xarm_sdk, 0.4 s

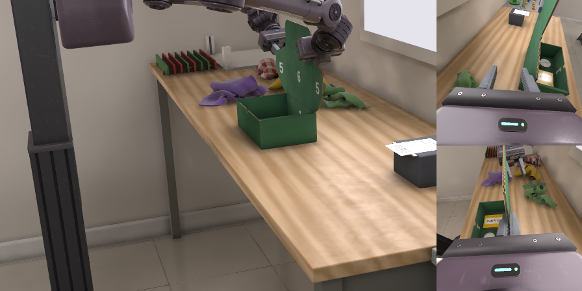R 579 -121 222, 2 89 -46, 100 -1 1, 3. L 622 130 176, 20 -87 -46, -98 -22 0, 50. Base. Camera -51 -1795 585, 20 93 -31, 97 -24 -7
right.set_servo_cartesian([579.5, -120.8, 221.8, 179.0, -62.9, 90.1])
right.set_gripper_position(20)
left.set_servo_cartesian([622.4, 129.6, 176.3, 179.9, -62.9, -77.1])
left.set_gripper_position(388)
base.move(0.0, 0.0, 0.0)

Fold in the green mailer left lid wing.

right.set_servo_cartesian([578.5, -119.1, 214.2, 180.0, -62.7, 88.9])
right.set_gripper_position(3)
left.set_servo_cartesian([578.3, 103.2, 175.2, 180.0, -62.8, -80.4])
left.set_gripper_position(460)
base.move(-0.1, 0.1, 0.0)
